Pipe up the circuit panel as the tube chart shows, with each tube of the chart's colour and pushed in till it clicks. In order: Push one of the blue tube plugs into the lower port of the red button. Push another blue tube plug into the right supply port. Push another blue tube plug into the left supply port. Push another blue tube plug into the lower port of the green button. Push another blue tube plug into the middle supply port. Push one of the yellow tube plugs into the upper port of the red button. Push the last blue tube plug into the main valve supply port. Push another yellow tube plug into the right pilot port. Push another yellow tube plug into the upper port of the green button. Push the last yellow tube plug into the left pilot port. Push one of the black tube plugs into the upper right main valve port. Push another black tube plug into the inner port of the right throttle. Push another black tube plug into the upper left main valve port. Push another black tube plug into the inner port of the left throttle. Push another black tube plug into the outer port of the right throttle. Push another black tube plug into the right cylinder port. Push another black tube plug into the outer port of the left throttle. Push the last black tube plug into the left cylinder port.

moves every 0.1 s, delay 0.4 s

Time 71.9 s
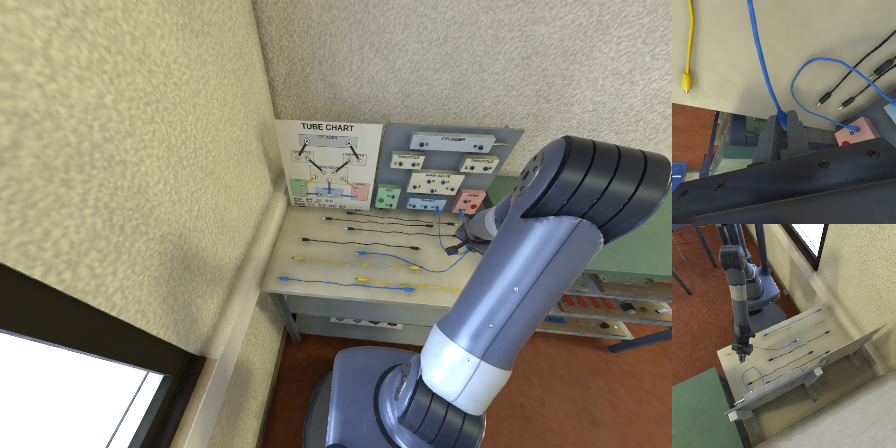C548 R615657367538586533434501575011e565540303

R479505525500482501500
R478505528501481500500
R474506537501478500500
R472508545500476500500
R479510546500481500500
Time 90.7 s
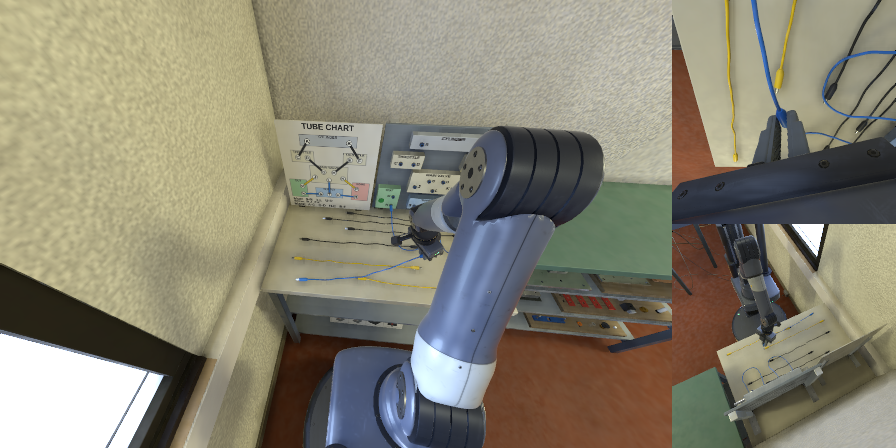C549 R576661363529595513459500591011e548538304

R521503538509475493500
R515502527507481496500
R513502522506484497500
R513502521505485497500
R515502525503483498500
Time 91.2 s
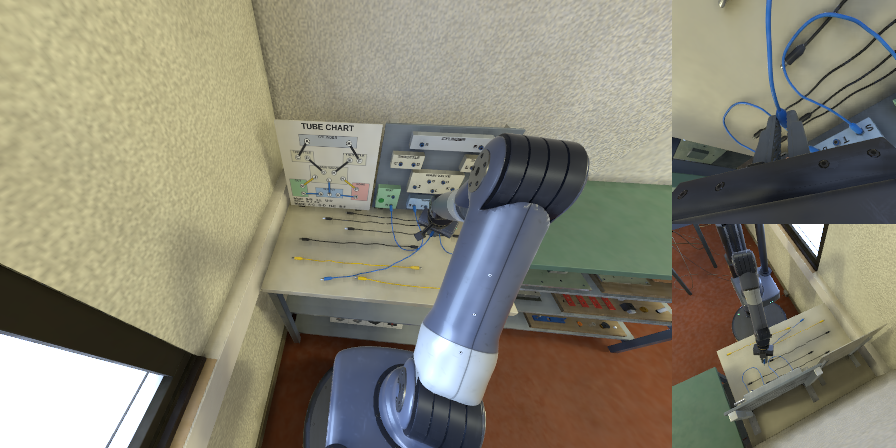C549 R590661387524590536417500556011e557544313

R517502529502480499500
R515502526501482500500
R511501519501486500500
R506500511501492499500
hold
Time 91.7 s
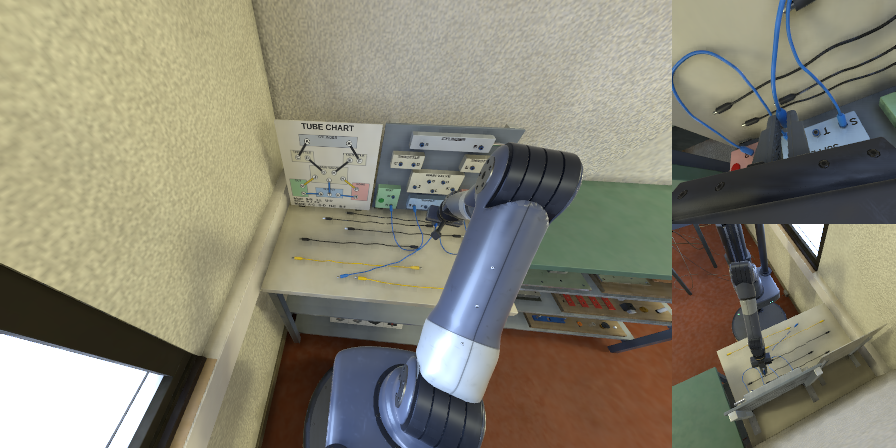C549 R597663401514586549404500527011e564550318

R500498500500499500500
hold
hold
hold
hold
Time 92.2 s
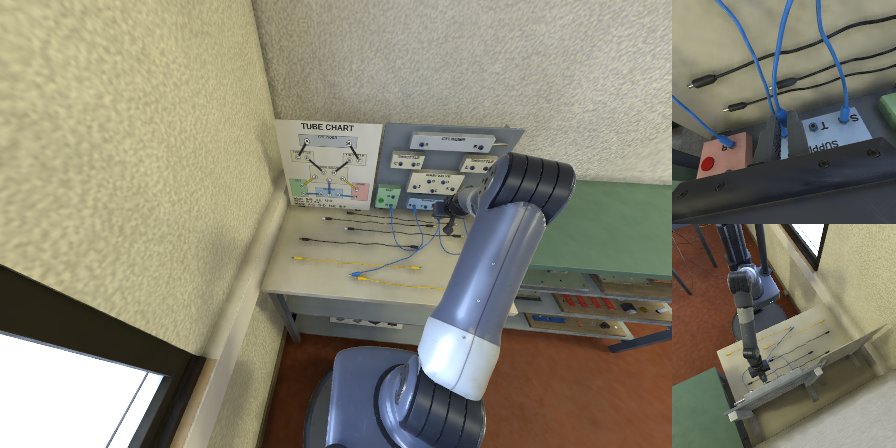C549 R601664409505586551400500510011e570557322

hold
R499500498
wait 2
R499499500
R494501503
R489504507
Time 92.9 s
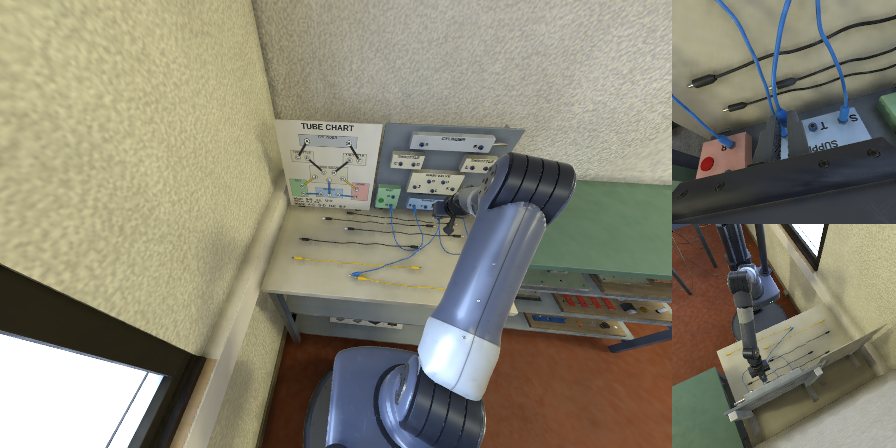C549 R601664409505586551400500509011e570557322

R485507511
R483508514
R487505514
R495502512
R499500510
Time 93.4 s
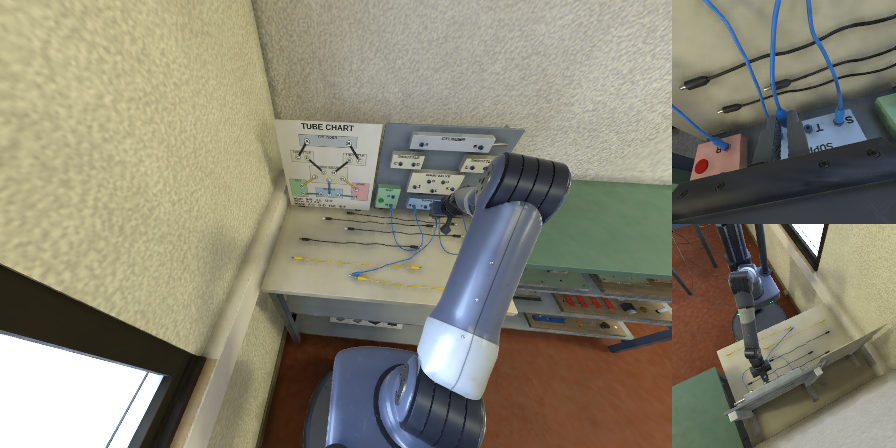C549 R599664410505586551400500509011e569557323

R500499508
R501499508
R501499507
R501499506
R501498507
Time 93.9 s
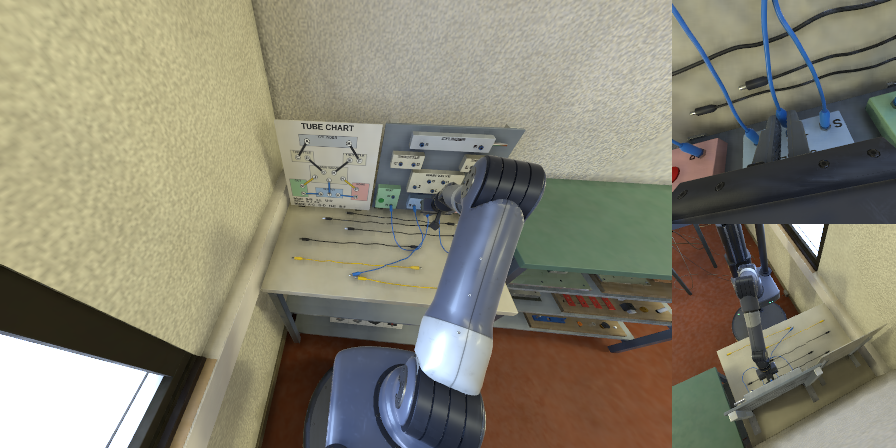C549 R594667417505586551400500509011e567562328

hold
R501498507
hold
hold
R500498504
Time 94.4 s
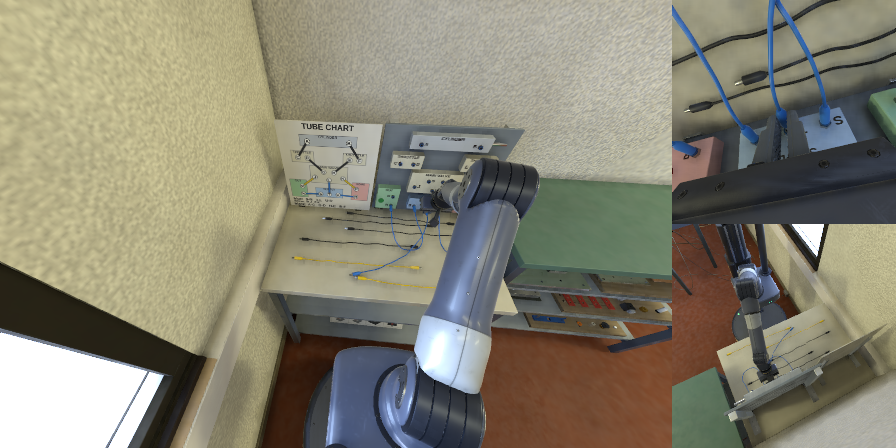C548 R594667420505587549400500509011e567563330

R500498500
R500498497
R499498494
hold
hold
hold
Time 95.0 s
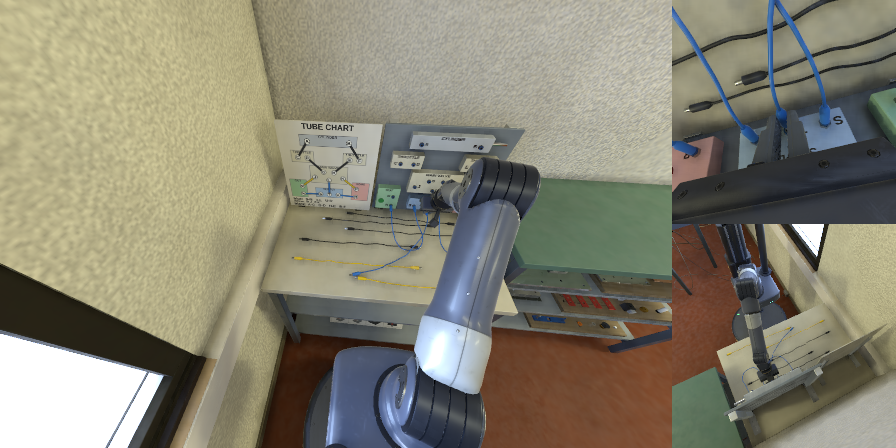C549 R594667419505586551400500509011e567563329

R501500500
R501501502
R501501504
R500500506
R500499506
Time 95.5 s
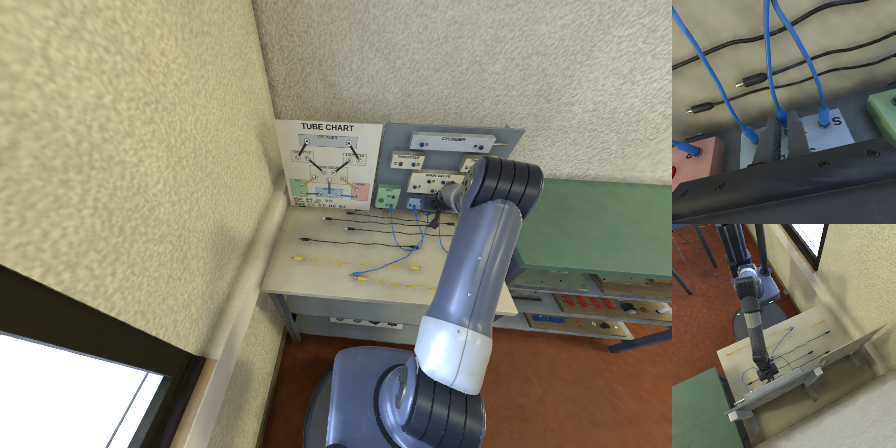C549 R594667418505586551400500509011e567562328

R500498507
hold
hold
R500499504
R500499500
